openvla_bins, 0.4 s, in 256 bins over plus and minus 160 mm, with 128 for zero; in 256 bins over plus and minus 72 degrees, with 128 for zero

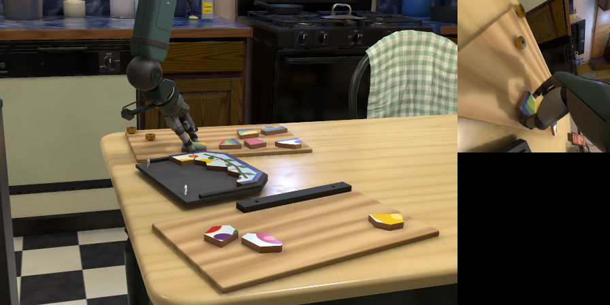R -84 -20 1514, 47 86 20, 11 -29 95, 28, tips 15 17 124, 15 75 126, 6 44 66. Base. Camera 1198, 2 -96 -29

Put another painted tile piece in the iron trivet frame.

130 127 128 132 142 152 35 128 128 128 128 128 128 128 128 127 128 128 128
